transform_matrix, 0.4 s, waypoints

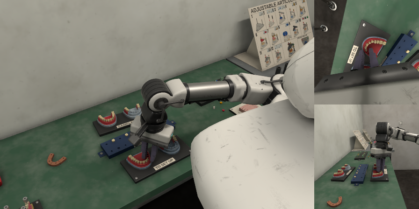R 576 145 39, 7 9 -99, 63 76 12, 16. Base. Camera -19 338 689, 75 -28 -60, -36 -93 -1
matrix: -0.770 0.634 0.075 0.576 0.639 0.764 0.094 0.145 0.002 0.120 -0.993 0.039; gripper: 0.016
base: 0.000 0.000 0.000

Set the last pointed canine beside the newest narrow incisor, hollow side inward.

matrix: -0.763 0.641 0.076 0.576 0.646 0.758 0.092 0.145 0.002 0.119 -0.993 0.049
